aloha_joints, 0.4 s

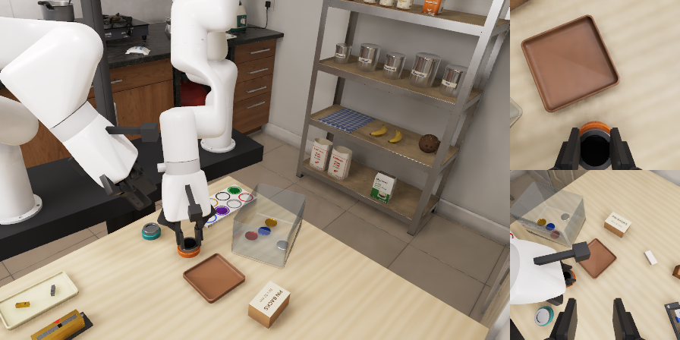R joints -62 54 110 119 121 -52 -164, 490 -175 985, 38 45 -81, 77 -64 0, 37. L joints 65 25 -21 121 -2 17 29, 480 -65 811, 32 -12 -94, -34 -94 0, 31. Camera 1045 -420 1399, -61 59 -52, 66 75 7
[1.132, 0.440, -0.358, 2.109, -0.032, 0.305, 0.510, 0.35, -1.085, 0.936, 1.918, 2.081, 2.119, -0.912, -2.861, 0.42]

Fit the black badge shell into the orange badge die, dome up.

[1.142, 0.423, -0.367, 2.120, -0.045, 0.304, 0.512, 0.51, -1.085, 0.936, 1.919, 2.082, 2.119, -0.912, -2.861, 0.42]
